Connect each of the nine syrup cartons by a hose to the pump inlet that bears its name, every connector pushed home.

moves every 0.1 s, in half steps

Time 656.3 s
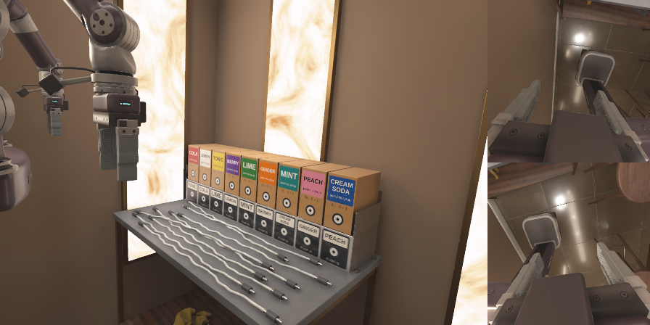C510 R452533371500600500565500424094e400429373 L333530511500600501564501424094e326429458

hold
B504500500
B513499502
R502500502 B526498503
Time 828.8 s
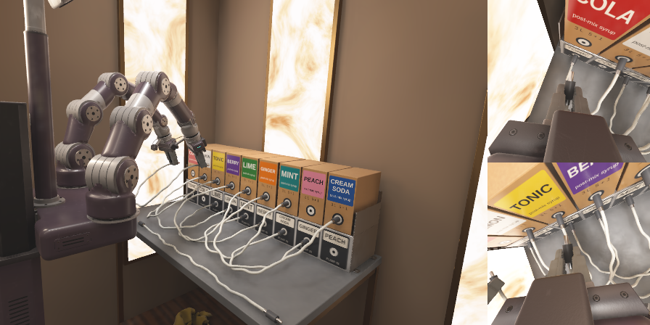C510 R458565571524588541555523420016e431485482 L420569608525591534581500441016e375481536

R447524588505478503500 L515504520500520500500
R456546576505480503500 L519512519500518498500
R465572560505482505500 L522520521500514498500
R473592543507486505500 L522524521502512500500
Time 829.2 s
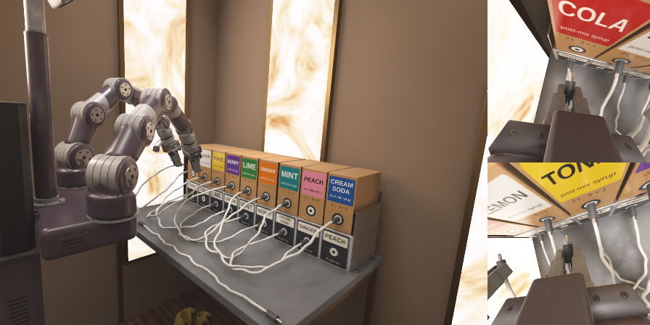C510 R450577585516588545564526428016e430497494 L424572613529591531573500432016e377485542

R478602528511492506500 L519524519502512500500
R481606519515498508500 L517524516
R484608515516500510500 L514522512500504500500
R488606514516502514500 L511522508
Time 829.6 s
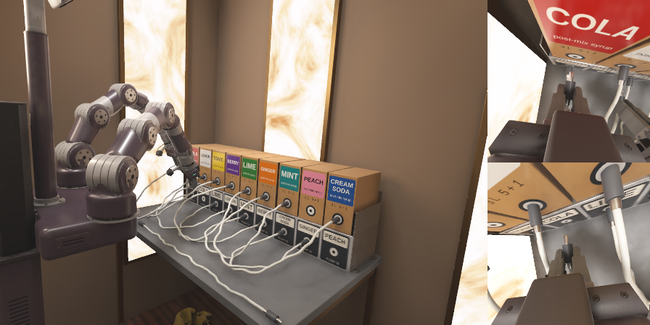C510 R446599590510584554564536432016e431508501 L427578617530591529570500428016e380490547

R497594519517502518500 L509522505
R504578526516502514500 L507522505
R504558536515502508500 L507520503
R498538537513502504500 L507518503
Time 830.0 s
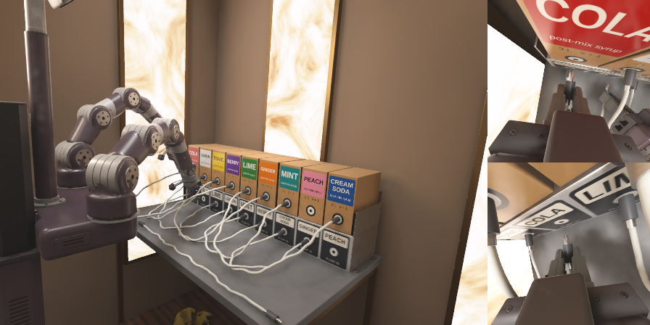C510 R447614596505578562560547435016e434522506 L429583619530591529570500428016e382494550

R497522531511500502500 L504512501
R497510519508500501500 L502504500
R499504508 L502500498
R498500500
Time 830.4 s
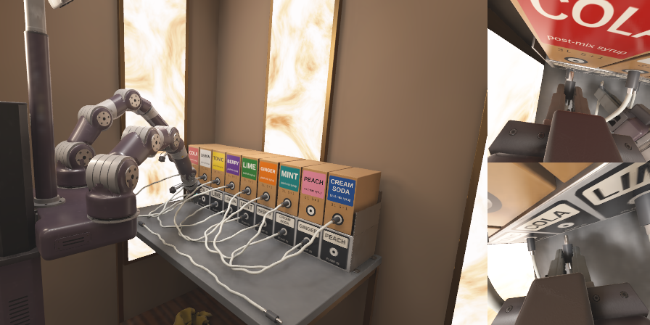C510 R446616600505576565559550437016e434529507 L429584619530591530570500428016e383495551

hold
hold
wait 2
R501498494
hold
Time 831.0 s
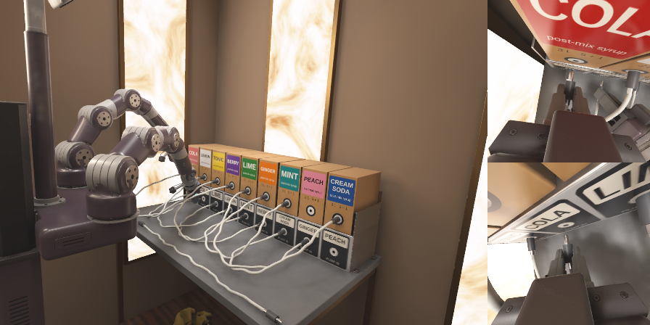C510 R446616600505576565559550437016e434529507 L429584619530591530570500428016e383495551

hold
hold
R508502497 L508500501
R512502500 L515502504500502500500
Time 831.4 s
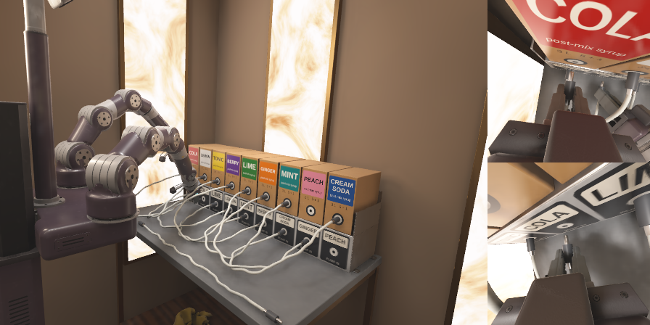C510 R447616600505576565560550437016e434529507 L430585620530591529569500428016e383495551

R514502502 L517500505
R511498502 L511498506
R506498501 L505498503
hold
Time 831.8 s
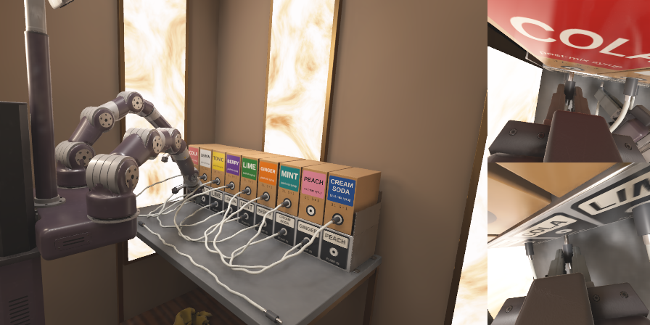C510 R449617601505576565559550437016e436531508 L432585621531591529569500428016e385497553

L499496496
hold
hold
hold
R502496500 L502496500
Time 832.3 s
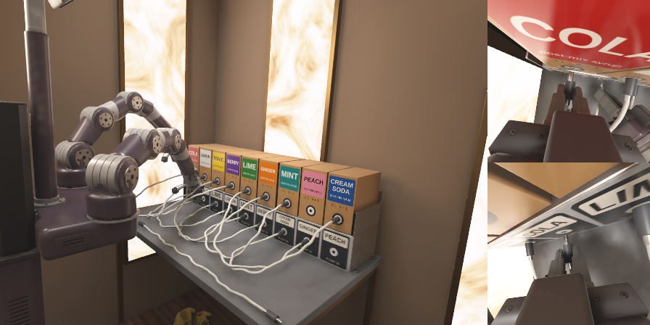C510 R449617601505576565559550437016e436531508 L432585621531591529569500428016e385497553

R502494502 L507496503
R507496505502500500500 L509498507498500500500
R511496508 L512498510
R516498512 L514498512
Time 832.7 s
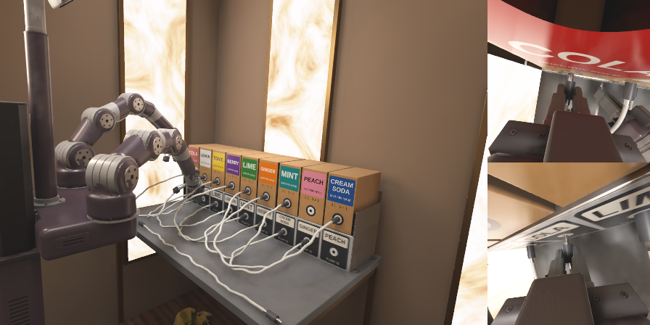C510 R450616602505575565560550437016e436532508 L434585623530591528569499427016e386499554

R516496514 L518498513502500500500
R521496519 L524498520
R528498524502500498500 L528498524
R528496524 L528498524
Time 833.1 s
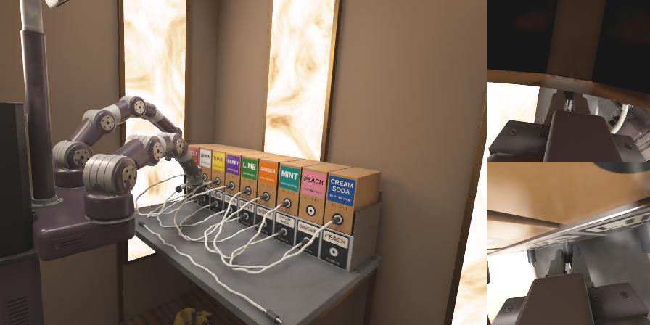C510 R452616604504576564560550437016e438536510 L435585624529592527569500427016e388502556

R530496525 L531500527
hold
hold
R523496519506504497500
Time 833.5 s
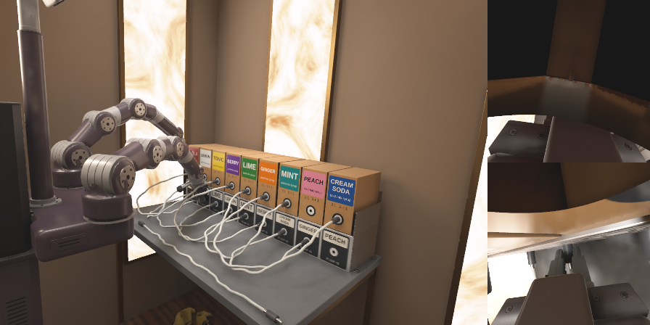C510 R453616605503577564561549437016e439538510 L436585625529592527569499427016e389504557

hold
hold
R518496513 L519498515
R511496508 L514498510
R504496501 L507498503
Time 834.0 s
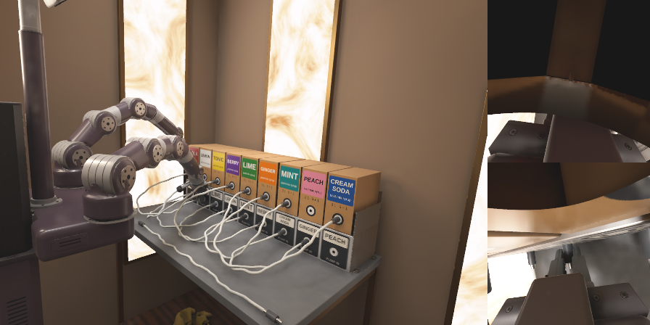C510 R453616605503577564560549437016e439537510 L436585625529592527569499427016e389503557

R499496494504502497518 L501498496504500497518
R499496494 L501498496
R497500492
hold
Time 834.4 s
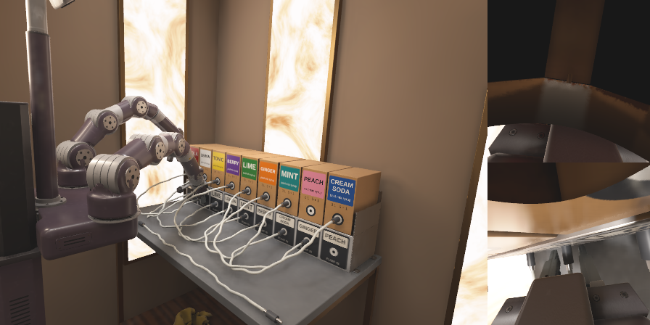C510 R453617605505576565560550437034e438534509 L438585625530591528569500427034e388501556

R495492493 L493492493
R496490490497500496500 L493490493
R495484485493500493500 L492484491
R491472469486500488500 L487474484
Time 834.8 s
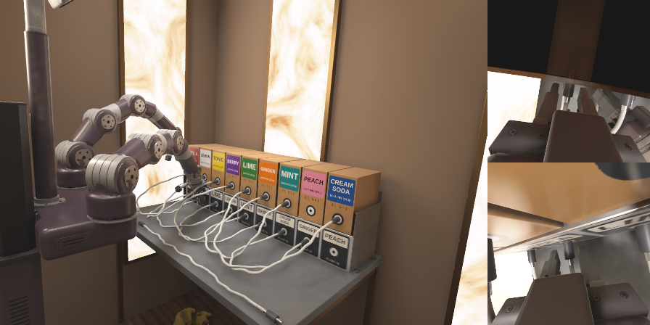C510 R452615603507577563561547437034e437531509 L436584624530591528569500428034e387500555

R487456456483500484500 L480464477
R484440440482500487500 L471454468502496500500
R485428430484500490500 L463450461500494500500
R491420435485500494500 L461458458500490500500
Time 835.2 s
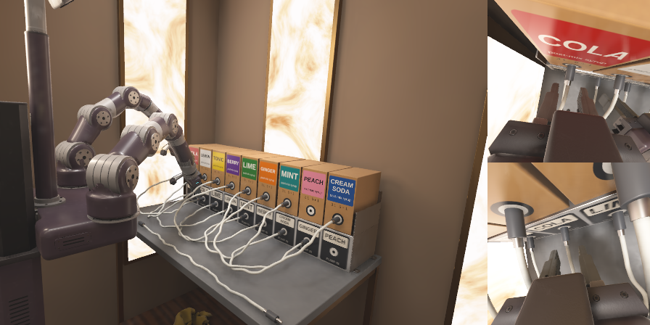C510 R449604593513583554565534432034e432515505 L430575618530591530570500429034e382491548

R502412449487500496500 L461470460500484500500
R509404466489500498500 L465482461498478500500
R510402476489502498500 L466494463498474502500
R508404472489506498500 L468498465498472502500
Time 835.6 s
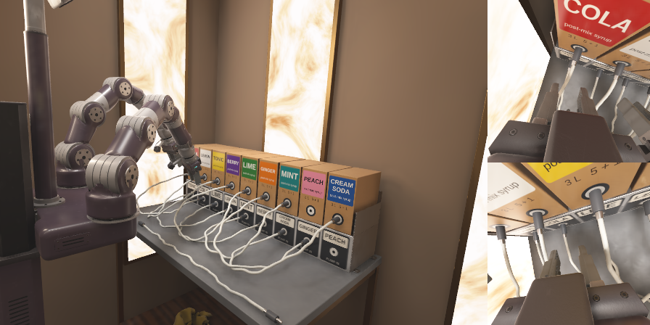C510 R450585585515586548566528430034e431501497 L422572611525591533580500440034e378484540

R505414457491512495500 L468498465498472502500
R510432436491522495500 L468498465498472502500
R517456416491528495500 L468500465498472502500
R525478405489532496500 L468500465498470500500
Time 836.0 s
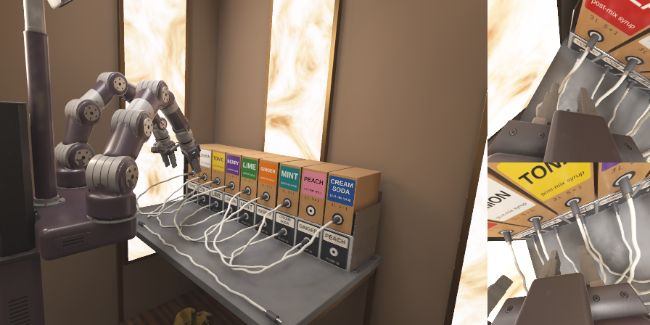C510 R452571574524588541557521420034e429490487 L415572604517591537591500457034e375481534

R532494398489536498500 L468500465498470500500
R535502393489538498500 L466500465498472502500
R535502391491538497500 L466498465500472502500
R533502391492538499500 L468498463500472500500
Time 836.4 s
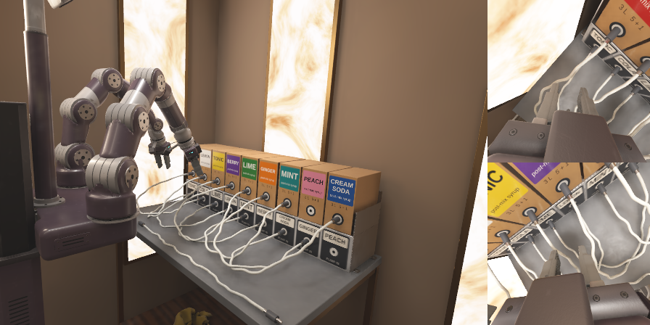C510 R459571553534590528535515408034e428482477 L408572597509592539597500477034e373478528

R533504391490536502500 L468498463498470500500
R534504395490536502500 L468500465498472502500
R531504404490534502500e505478471 L473500468498474502500e496500488
R522502425492526501500 L478500475498480500500
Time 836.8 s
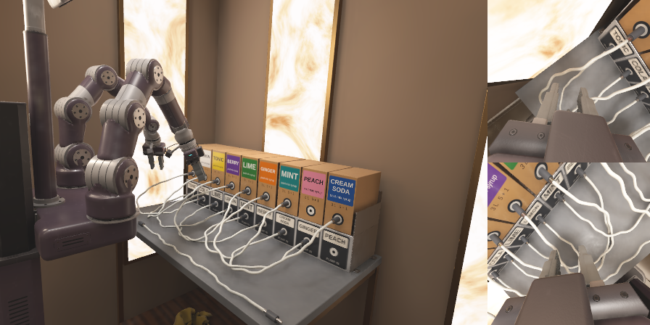C510 R465572532538591514511510401034e429478469 L402573590501592539600500497034e370477523

R512500451494516501500 L485498482500488500500
R506502473496510501500 L490500489500494500500
hold
hold
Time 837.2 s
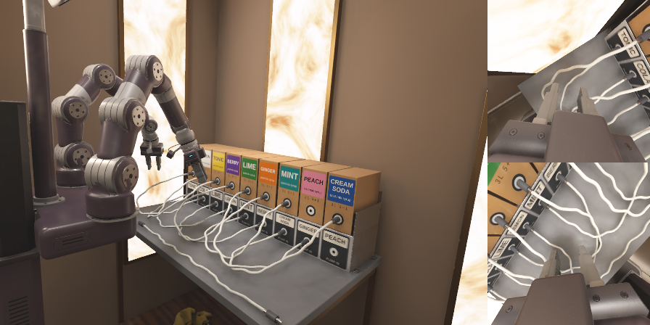C510 R467572526539592508503508400034e430476467 L400573588499592539600500503034e370477522

hold
hold
hold
R498496498
hold
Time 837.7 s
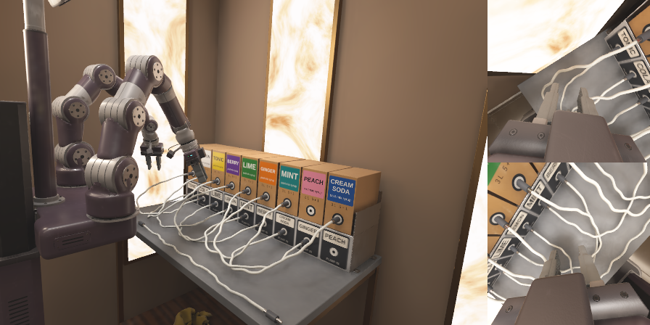C510 R467572526539592508503507400034e430476467 L400573589499592539600500503034e370477522

hold
hold
B500497500
B500489500
B500477500
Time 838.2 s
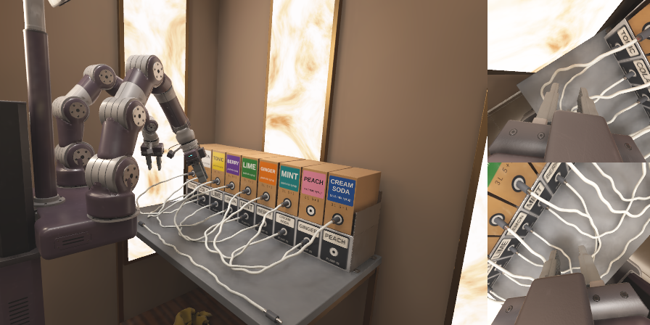C510 R468572525539592508503507400034e431476466 L401573587499592539600500503034e371477521

B500465500
B500454500
B500445501
B500438501
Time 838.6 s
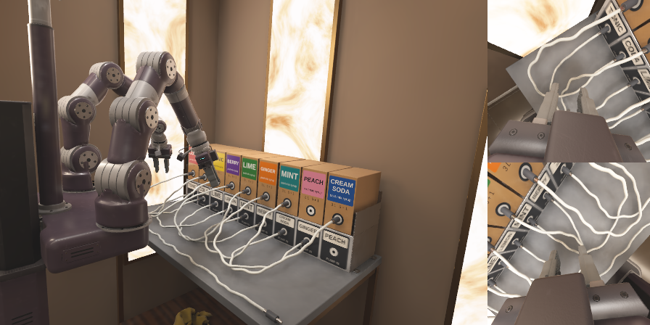C510 R483572510539592508503507400034e443476453 L416573572499592539600500503034e383476508

B500434501
B500432500
B500433500
B500435500
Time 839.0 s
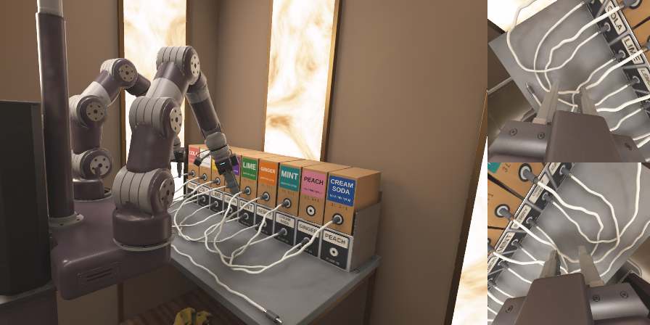C510 R502572490539592508503507400034e462476433 L435573552499592539600500503034e402477488

B500439501
B500446501
B500456500
B500467500
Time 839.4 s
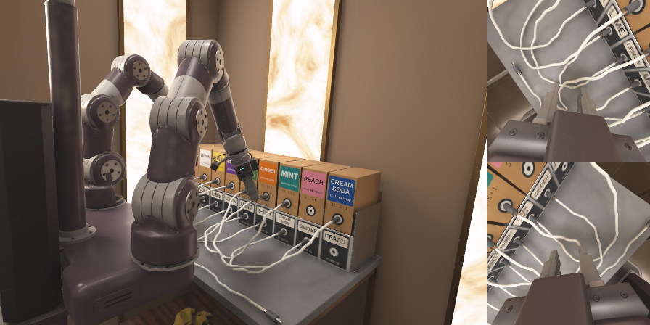C510 R517572474539592508503508400034e478476417 L450572536498592539600500503034e418477471

R494498503500500498500 B500479500
hold
hold
hold
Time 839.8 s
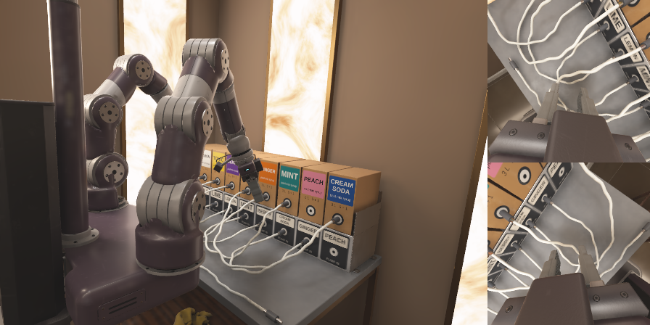C510 R519572472539592508504507400034e482476413 L452573534499592539600500503034e421477467

R500504486500506500500 L486504500500496500500 B500499500
R506510465498512500500 L476508500502490500500
R510520438496522499500 L458516501502482500500
R511528417494530499500 L438526504502474500500
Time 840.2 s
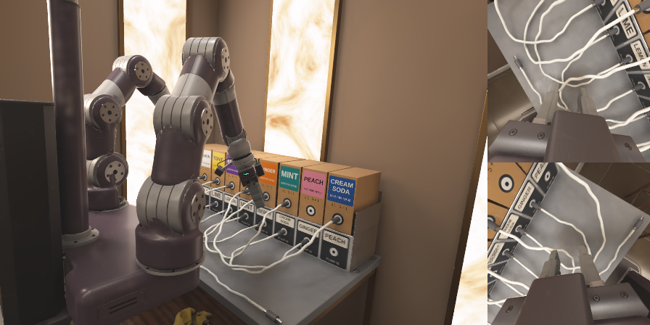C510 R521575463540592502492505400034e482476412 L445576535495592539599500512034e421477468

R509534407492534499500 L425534510500468502500
R510536401492536499500 L419534511500466502500
R512536399492538501500 L418534509502466502500
R512536399492538501500 L420534507502468502500
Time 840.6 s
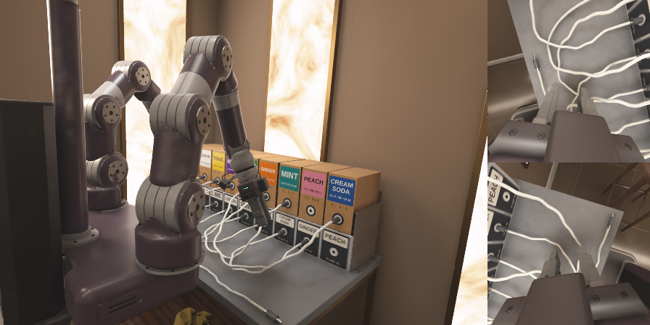C510 R523583443538592487467500406034e484476409 L429583537486592537594500535034e419480472

R512538397490538502500 L420534507502466502500
R510538399490538502500 L420534509502466502500
R510538401492538503500 L422538509502468502500
R509542405492536503500 L428542508502470502500
